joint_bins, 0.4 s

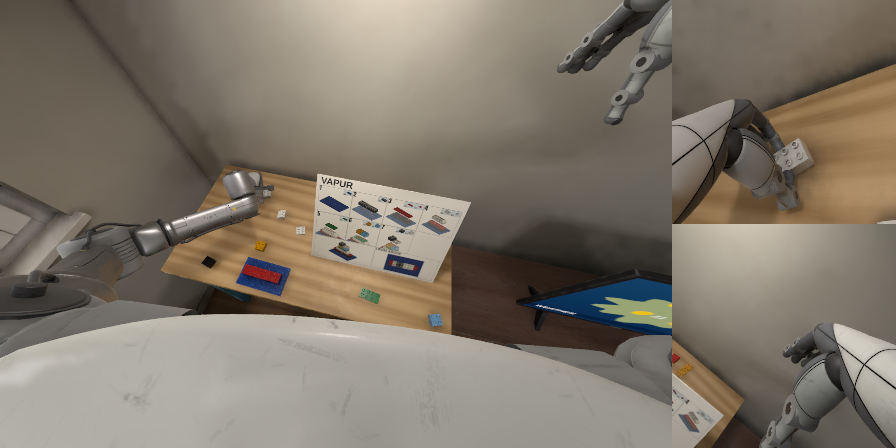R joints 50 80 -5 142 85 -104 66, 510 -320 574, -1 -1 -100, 100 0 -1, 104, tips 9 -10 133, 25 112 135, 7 113 135, -11 113 131. L joints 25 47 -56 87 10 -52 79, 661 355 16, 0 0 -100, -96 -28 0, 13, tips 16 -29 122, 18 -70 123, 7 -47 76, -11 -44 68. Torso joints 803. Base. Head 6 60. Camera 151 6 765, 47 5 -88, 10 -100 0

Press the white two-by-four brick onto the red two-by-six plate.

128 128 128 128 129 128 128 255 128 128 128 128 128 128 128 128 128 128 128 128 123 147 127 166 129 114 132 0 129 127 127 128 128 128 128 128 126 128 127 125 127 128 128 128 128 128
